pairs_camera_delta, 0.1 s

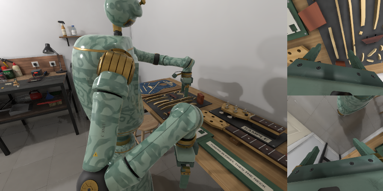R 127 250 462, 3 90 43, 8 -43 90, 110. L 291 -20 944, 3 91 42, 5 -42 90, 87. Base. Camera 511, -4 -91 -42

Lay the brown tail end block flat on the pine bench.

R: position x=+0 y=+0 z=+0 | L: position x=-11 y=+18 z=-16 rotation rx=+0.3 ry=+8.6 rz=+4.0 | base forward=+0 left=+0 turn_left=+0.0
